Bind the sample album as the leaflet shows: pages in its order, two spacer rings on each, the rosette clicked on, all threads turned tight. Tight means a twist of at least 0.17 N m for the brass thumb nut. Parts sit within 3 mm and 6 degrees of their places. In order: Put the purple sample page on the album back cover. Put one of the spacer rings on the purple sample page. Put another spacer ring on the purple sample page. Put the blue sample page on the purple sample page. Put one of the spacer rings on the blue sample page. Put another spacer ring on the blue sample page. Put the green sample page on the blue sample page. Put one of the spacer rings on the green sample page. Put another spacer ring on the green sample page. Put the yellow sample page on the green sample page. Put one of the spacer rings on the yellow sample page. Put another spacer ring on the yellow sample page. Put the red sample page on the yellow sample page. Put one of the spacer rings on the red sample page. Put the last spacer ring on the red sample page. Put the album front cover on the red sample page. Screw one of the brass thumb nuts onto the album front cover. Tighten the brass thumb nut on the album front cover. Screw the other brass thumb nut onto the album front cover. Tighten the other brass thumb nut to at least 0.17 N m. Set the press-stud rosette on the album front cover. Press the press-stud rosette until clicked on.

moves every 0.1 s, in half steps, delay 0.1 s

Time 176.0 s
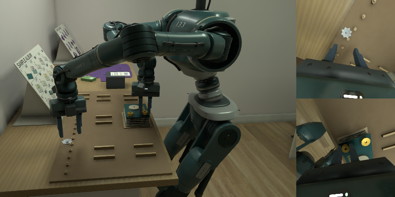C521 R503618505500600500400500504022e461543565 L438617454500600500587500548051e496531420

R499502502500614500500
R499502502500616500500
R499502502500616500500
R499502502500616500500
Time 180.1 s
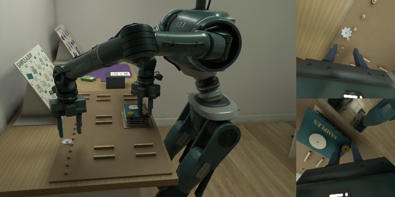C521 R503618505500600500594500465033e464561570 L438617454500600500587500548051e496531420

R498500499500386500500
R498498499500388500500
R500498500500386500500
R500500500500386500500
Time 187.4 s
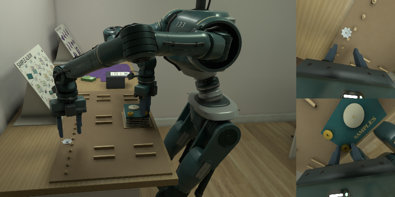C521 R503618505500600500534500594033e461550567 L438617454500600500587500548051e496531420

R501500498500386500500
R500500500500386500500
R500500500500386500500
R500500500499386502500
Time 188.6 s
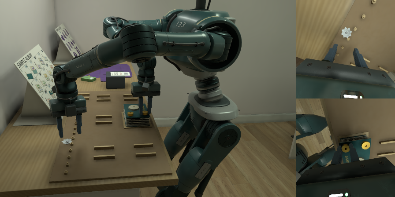C521 R503618505500600500403500475023e461538564 L438617454500600500587500548051e496531420

hold
R500500500500500500492
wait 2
R500500500500534500500
R500500500500572500500
R500500500500596500500
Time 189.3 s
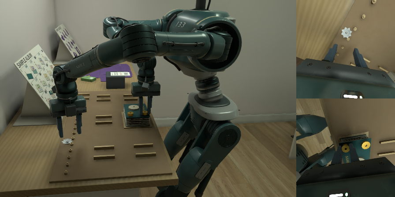C521 R503618505500600500401500483022e461539564 L438617454500600500587500548051e496531420

R500500500501606498500
R500500500501612498500
R500500500501614498500
R502500501501614498500
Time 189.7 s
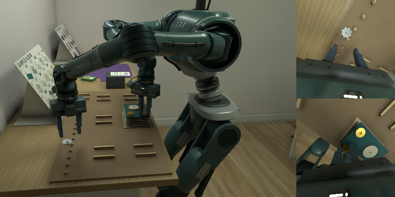C521 R503618505500600500423500563022e461543565 L438617454500600500587500548051e496531420

R502500501500616500500
R502500501500616500500
R500500500498614499500
R500500500498614499500
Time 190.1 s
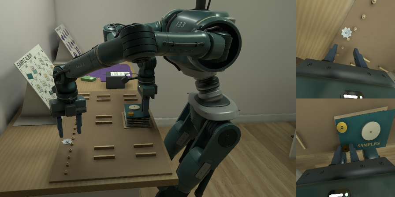C521 R503618505500600500496500600022e461548566 L438617454500600500587500548051e496531420

R500500500498614499500
R500500500498614499500e502518505
R500502500500614500500
R500502500500614500500
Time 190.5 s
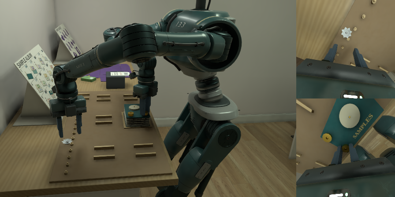C521 R503618505500600500571500570022e462552567 L438617454500600500587500548051e496531420

R500502500500614500500
R498502499500614500500
R498502499500614500500
R500502500500614500500
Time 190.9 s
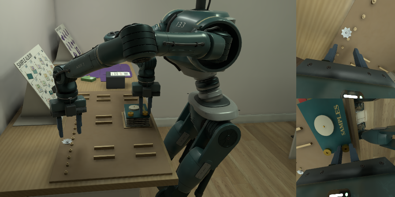C521 R503618505500600500600500505022e462556568 L438617454500600500587500548051e496531420

R500502500500614500500
R499502502500614500500
R499502502500614500500
R497502501500614500500
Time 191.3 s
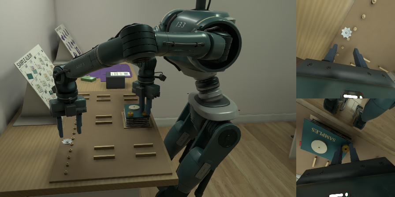C521 R503617505500600500571500430022e464563570 L438617454500600500587500548051e496531420

R497502501500614500500
R497504501500616500500
R497504501500612500500
R499504504500602500500
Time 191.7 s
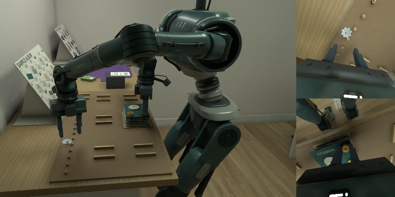C521 R503617505500600500495500400022e467570571 L438617454500600500587500548051e496531420

R499504504502586501511
R499504504502552501500
R499502502500520500500
hold
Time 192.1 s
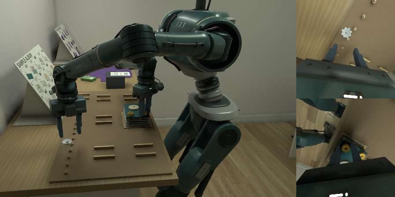C521 R503618505500600500439500420033e470576572 L438617454500600500587500548051e496531420

hold
hold
R500500500500464500500
R501500498500428500500
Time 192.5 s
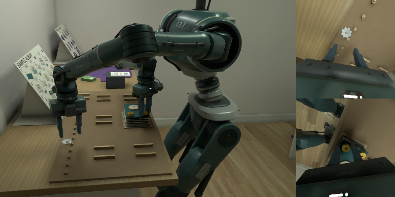C521 R503618505500600500446500416033e469575572 L438617454500600500587500548051e496531420

R501500498500404500500
R500498500500394500500
R500498500500388500500
R501500498498386499500
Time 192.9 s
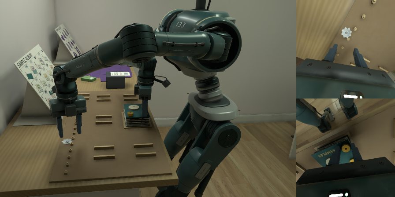C521 R503618505500600500507500400033e467570571 L438617454500600500587500548051e496531420

R499500497498386499500
R500500500500386500500
R500498500500386500500
R500498500500386500500
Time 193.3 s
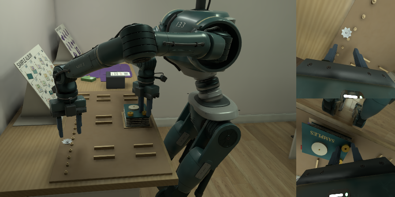C521 R503618505500600500579500439033e464563570 L438617454500600500587500548051e496531420

R500500500500386500500
R501500498500386500500
R500500500500386500500
R498498499500386500500
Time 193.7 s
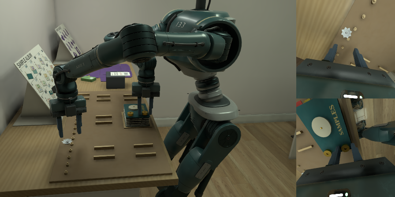C521 R503618505500600500596500528033e462555568 L438617454500600500587500548051e496531420

R500500500500386500500
R501500498500386500500
R500500500500386500500
R500500500500386500500
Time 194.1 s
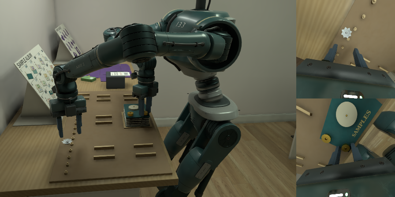C521 R503618505500600500544500590033e461549567 L438617454500600500587500548051e496531420

R500498500500384500500
R500500500500386500500
R500500500500386500500
R501500498500386500500
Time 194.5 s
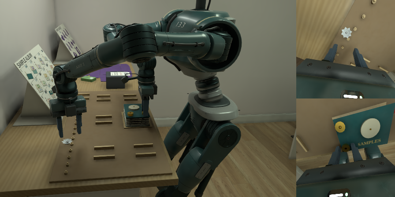C521 R503618505500600500472500596033e461546566 L438617454500600500587500548051e496531420

R500500500500386500500
R500500500500386500500
R500498500499386502500
R501500498499388502500
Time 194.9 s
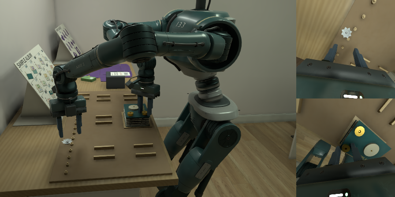C521 R503618505500600500406500534033e461541564 L438617454500600500587500548051e496531420

R500500500500398500500
R500500500500414500482
R498500499500448500500
R500500500
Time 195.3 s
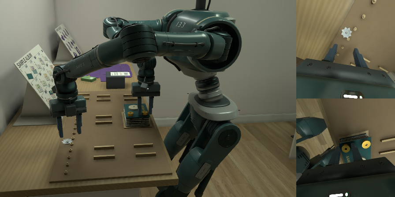C521 R503618505500600500403500477033e461539564 L438617454500600500587500548051e496531420

hold
hold
hold
hold
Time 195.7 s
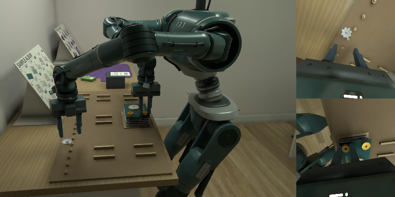C521 R503618505500600500403500474022e461538563 L438617454500600500587500548051e496531420

hold
R500500500500500500492
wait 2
R500500500500534500500
R500500500500570500500
R500500500500594500500
R500500500500606500500
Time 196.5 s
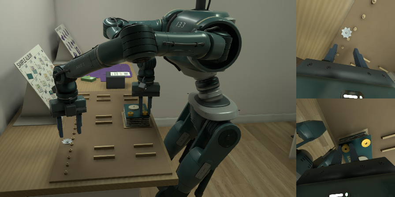C521 R503618505500600500400500507022e461540564 L438617454500600500587500548051e496531420

R500500500500614500500
R500500500501614498500e501514503
R500500500501614498500
R502500501500614500500
